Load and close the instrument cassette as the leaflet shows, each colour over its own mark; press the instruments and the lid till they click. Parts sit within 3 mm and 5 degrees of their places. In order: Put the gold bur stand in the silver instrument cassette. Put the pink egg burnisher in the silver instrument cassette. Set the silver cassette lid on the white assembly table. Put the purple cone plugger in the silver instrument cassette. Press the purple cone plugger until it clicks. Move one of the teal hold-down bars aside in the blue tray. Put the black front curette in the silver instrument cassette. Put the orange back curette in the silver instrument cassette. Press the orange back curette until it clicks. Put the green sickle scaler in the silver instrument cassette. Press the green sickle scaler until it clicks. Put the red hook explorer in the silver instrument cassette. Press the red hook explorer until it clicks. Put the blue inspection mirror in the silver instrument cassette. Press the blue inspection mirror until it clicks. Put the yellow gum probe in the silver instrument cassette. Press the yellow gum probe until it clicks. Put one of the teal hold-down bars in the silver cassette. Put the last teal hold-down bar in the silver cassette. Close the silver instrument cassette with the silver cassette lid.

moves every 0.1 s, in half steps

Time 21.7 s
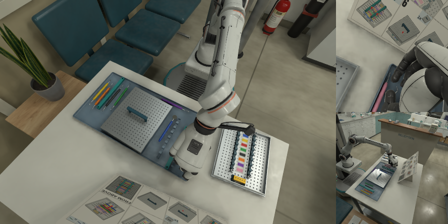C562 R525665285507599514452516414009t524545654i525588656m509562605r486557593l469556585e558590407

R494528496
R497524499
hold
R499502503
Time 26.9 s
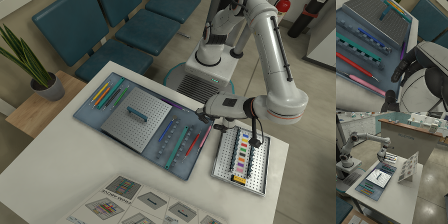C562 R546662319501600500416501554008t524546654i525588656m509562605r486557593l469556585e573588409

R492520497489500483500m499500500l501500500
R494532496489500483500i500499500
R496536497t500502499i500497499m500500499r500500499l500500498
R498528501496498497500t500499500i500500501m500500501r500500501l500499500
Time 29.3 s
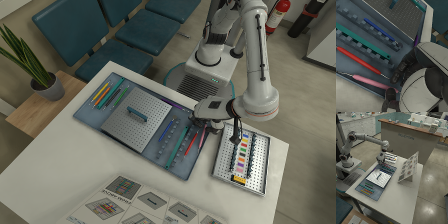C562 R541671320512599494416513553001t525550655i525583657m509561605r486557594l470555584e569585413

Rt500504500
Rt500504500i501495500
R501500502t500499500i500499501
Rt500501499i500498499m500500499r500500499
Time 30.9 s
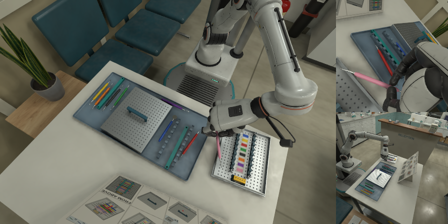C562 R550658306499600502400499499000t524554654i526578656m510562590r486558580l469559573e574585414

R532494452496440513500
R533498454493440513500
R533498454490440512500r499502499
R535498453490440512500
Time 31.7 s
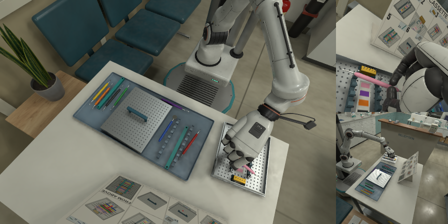C562 R563659285486598485440480423000t524554654i526578657m510564589r485561579l469559572e576580423

R522510469488456504500
R515508477490466503500
R509506487491478500500
R506504495495488498500
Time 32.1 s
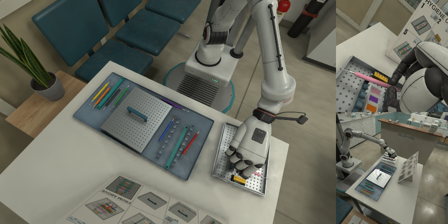C562 R567661279487597478459474413000t524554654i526578657m509564589r485561579l469559572e574579424

hold
hold
hold
R497510499496502497500
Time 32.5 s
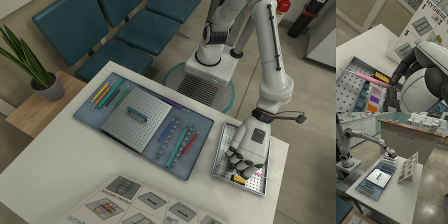C562 R567662279488597477459474413000t524554654i526578657m510564589r485561579l469559572e574579425

R496520497496504497500
R497524499
R498518501
R499516503t501506498i502493496
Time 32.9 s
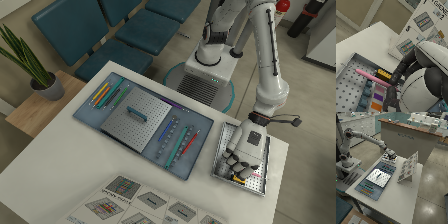C562 R566667278489596476458473413000t524554654i526578657m509564589r485561579l469559572e574580423

R499512503
R499506503
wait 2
Rt500504498i500494497
Rt500501499i500498499
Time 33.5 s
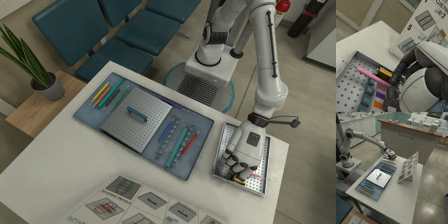C562 R567668278489596476458473413000t525554654i526578657m509564589r485561579l469559572e574580422

Rt500499500i500501500
Rt500499500
Rt500498500i500502500
Rt500497500i500503500
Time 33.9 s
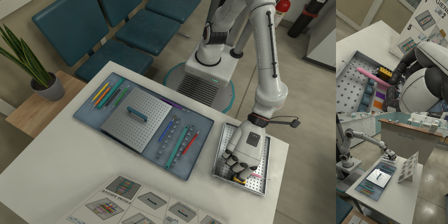C562 R566668278489596476458474413000t525552654i527580657m509564589r485561579l469559572e574580422

Rt500496500i500504500
Rt500496500
Rt499497500i500501500
Rt499498500
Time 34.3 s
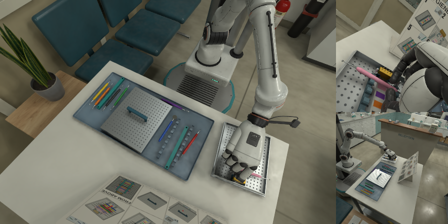C562 R566668278489596476458473413004t525548654i527583657m509564589r485561579l469559572e574580422

R503498501r501500500l499500500
R512498496
R521498494499498498500t500501500i500501500m500500501r500500501l500500501
R526500494500496500500i499501500m500499507r500496504l500500502
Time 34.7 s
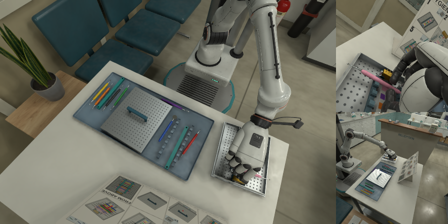C562 R570669277490596476458474413004t525548654i527584657m509563590r486561580l468559573e575581421

R523500493500496500500m500499508r499497509l502497507
R515498495m499500509r500498506l501498505
Rm499499507r500500504
Rm500500503r500500503l501498504
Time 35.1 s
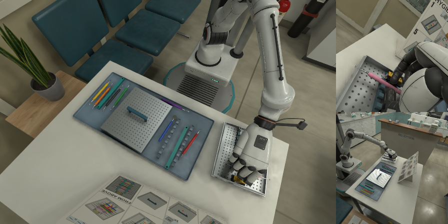C562 R572669276490596476459474412003t525549654i526584657m509562601r486558587l469557578e576581420

Rm500500503r500501504
Rt500503500i500497500m500500504r500500506l501499505
R499496503t499505500i500495500
R499494503501500502500i500495500
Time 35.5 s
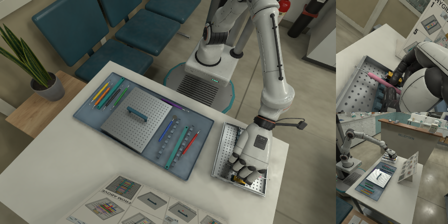C562 R572669276490596476459474412000t524552654i526581657m509562605r486558594l470555584e576581420

Rt500503500i501495500
R497496504t500503501i500495500
R492496506i500498500
R485494510t500501499i500497498r500500499
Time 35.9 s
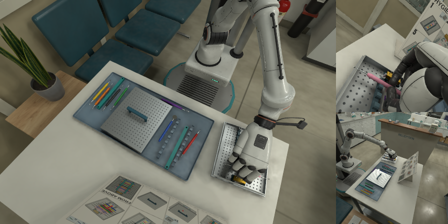C562 R571668277489596476460474412000t524554656i526579658m509562605r486558594l470555584e576581421

R479496511t501503496i501495496m500500496r500500496l501501497
R479496508t501506495i502492495l501501496
R486498507m500500495r500500496
Rm500500495r500500496l501501496
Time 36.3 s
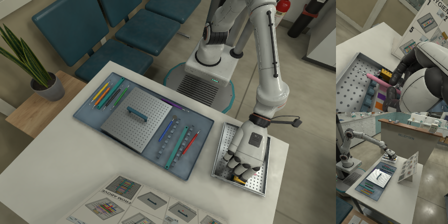C562 R568668278489596476460474412000t525553654i527578657m509562600r486558589l470556580e574580422

Rt501507497r500500496
Rm500500496r500501496l501501497
Rm500500496r500501496l500501497
R499500503499500498500
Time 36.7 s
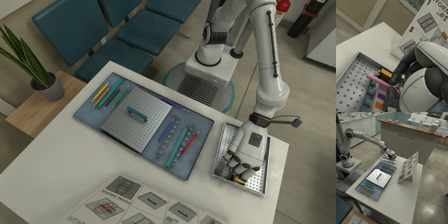C562 R568668278489596476460474412000t525553654i527578657m509562594r486558584l470558576e574580422

R496504502497500495500m500500496r499501496l500501497
R496508502
R497510504m500501497r499501497l500501498
R499514503
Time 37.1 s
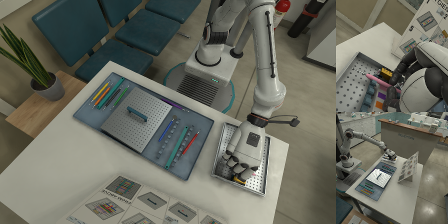C562 R568669278491596475459473413000t525553654i527578656m509563590r486559581l469559573e574580422

R499518503m500502498r500502498l500501499
R499518503
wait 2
R498510501t500503500i500496499
R498506501t500499500i500499500
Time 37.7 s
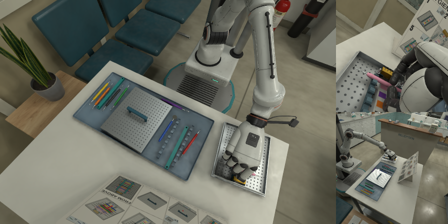C562 R568669278492596474459473413000t525554653i527578656m509564589r486561579l469560572e574580422

R498504501i500501500
R498502501t500498500i500502500
R498500501t500498500i500503500
R498494501t500497500i500503500
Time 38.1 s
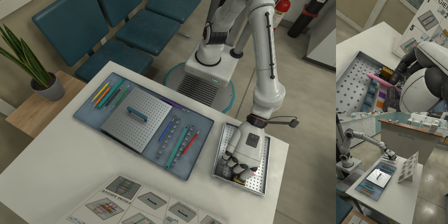C562 R568670278491596475459474413000t525552653i527580656m509564589r486561579l469560572e574580422

R499480503t500491502i499510500m500498506r500498505l501498504
R499460503i498508501m500497510l500498504
R499436503t500495502m500497511r500496506l501497508
R498414505t500499500m500500509r500499507l500499505
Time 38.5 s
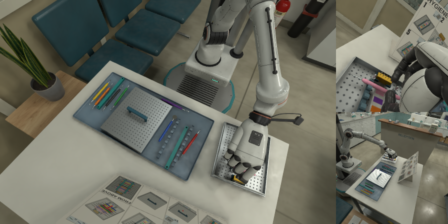C562 R567662278491596475459474413010t524544655i525589657m509561599r486558585l469557577e574579424

R496392509498500501500m500501506r500499506l500500504
R488380515496500502500m500501503r500501505l500500502
R467384532491502505500m500501502r500500503l501500502
R446404552484504508500r500500503l501500502
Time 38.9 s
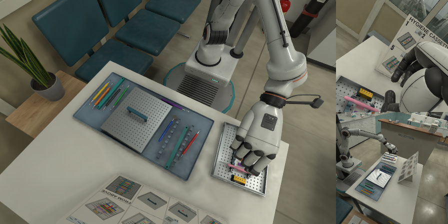C562 R564638281489595471459469414010t524544654i525589657m509562604r486557592l469557582e573576433

R425438569480504510500l501500502
R410468583480506510500l500499502
R403488587488508508500
R401494588494508505500l500499501
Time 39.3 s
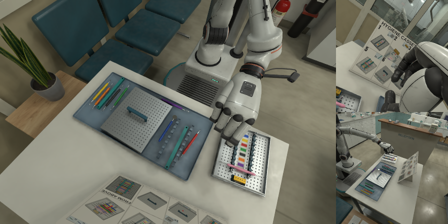C562 R546629297482590460458456421010t524544654i525589657m509562605r486557594l469556584e571572454

R402498585499508503500
R400502586504508500500
R401500583506508499500
R401500583508508498500
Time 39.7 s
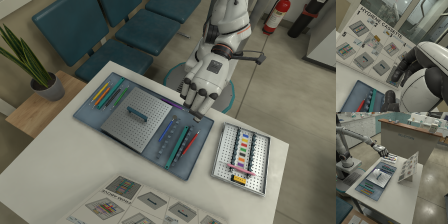C562 R524629315479590461455456423010t524544654i525589657m509562605r486557594l469555585e573572468

R404502580510506497500
R410504575512506496500
R411508572516508492500
R413510571521506489500
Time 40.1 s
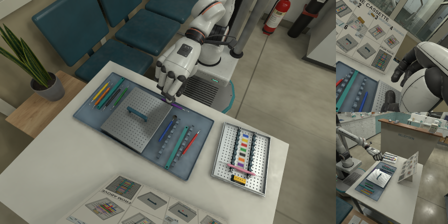C562 R504630332482593468449463422010t524544654i525589657m509562605r486557594l469555585e577573472

R415524567525506487500
R419548561527506487500
R435572548525504487500
R459584530518504491500
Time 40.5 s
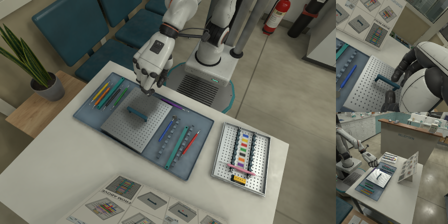C562 R488640346491599485444483419010t524544654i525589657m509562605r486557594l469555585e575572464

R480576514
R492558506504502500500
R499534503
R501512502
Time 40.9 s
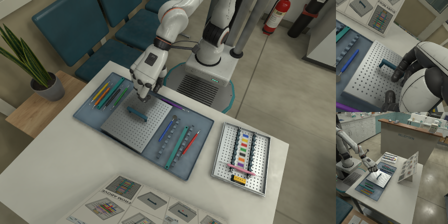C562 R486652348493599490442488419010t524544654i525589657m509562605r486557594l469555585e572572461

R501502502
hold
hold
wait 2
R502500499
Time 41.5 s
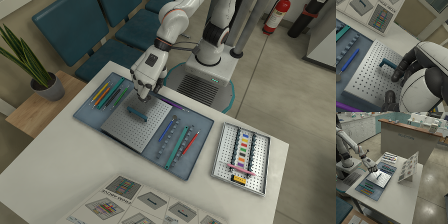C562 R486653348493599490442487419010t524544654i525589657m509562605r486557594l469555585e572572461

hold
hold
hold
B504499500
B517496500
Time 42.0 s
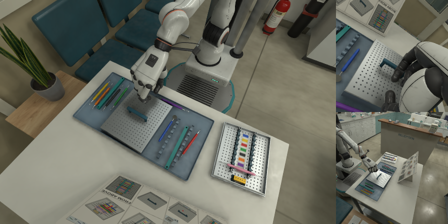C562 R486653347493599490442487419010t524544654i525589657m509562605r486557594l469555585e571572460

B532493500
B543491500
B545490500
B537492500
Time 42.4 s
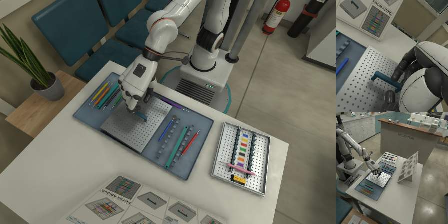C562 R475653334493599490442487419010t524544654i525589657m509562605r486557594l469555585e561572447

B523495500
hold
hold
hold
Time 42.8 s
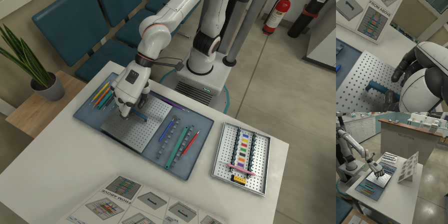C562 R471653330493599490442488419010t524544654i525589657m509562605r486557594l469555585e557572443

hold
hold
hold
hold
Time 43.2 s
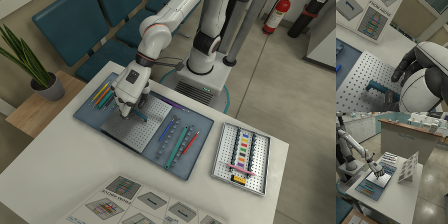C562 R471653330493599490442487419010t524544654i525589657m509562605r486557594l469555585e557572443

R504508500
R506518499
R506526499500498500500
R503524501
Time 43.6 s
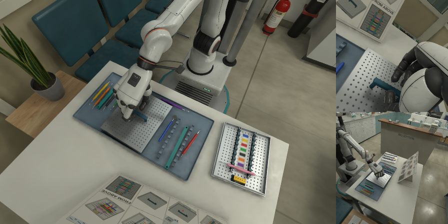C562 R472657330493599490443488419010t524544654i525589657m509562605r486557594l469555585e557572442

R501516502
hold
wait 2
Rt500505501i501495500
hold
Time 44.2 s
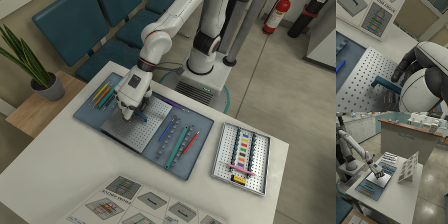C562 R472659330493599490443488419009t525545654i525588657m509562605r486557594l469555585e556572442

Rt500504500i501495500
Rt500503500i500495500
Ri500499500
Rt500503500
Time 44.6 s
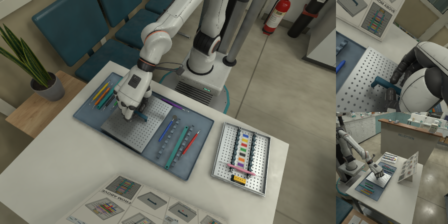C562 R472659330493599490443488419001t524551655i526584657m509562605r486557594l469555585e556572442

Rt500499499i500499499
Rt500501498i500495498m500500499r500500499l501500499
Rt500504498i501493497m500500495r500500496l501501496
Rt501507497i502492496
R501490502i501493497m500500495r500500496l501501496
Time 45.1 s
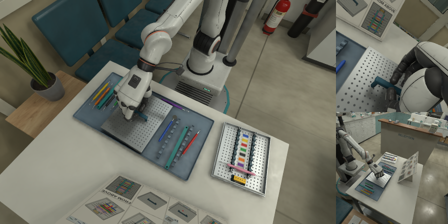C562 R472659330493599490443488419000t525551654i526581656m509562600r486557590l470556581e556572442

R500474500m500500496r500500496l501501496
R485458492t501507497m500500496r500500496
R462452479i501493497m500500496r500501496l500501497
R433460469m500500496r500501496l500501497
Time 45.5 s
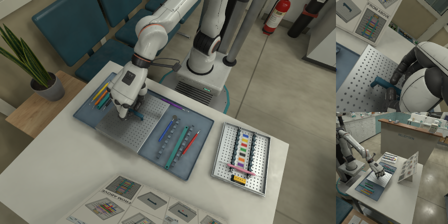C562 R467651326493599490443488419000t525551654i526581657m509562595r486557585l470558577e555572440

R404470465m500500496r499501496l500501497
R391480461498498501500m500500496r499501496l500501497
R386488457498498501500
R394494441m500501497r500502498l500501498
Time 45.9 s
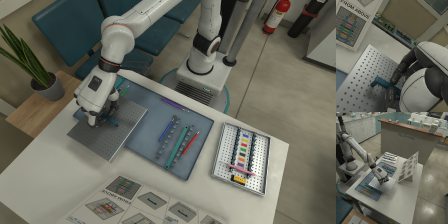C562 R443647317494599491444489418000t525551654i526581657m510563590r486558581l469559573e539575426

R407498422
R425500404497498504500
R442500393m500501500r499502499
R452504396
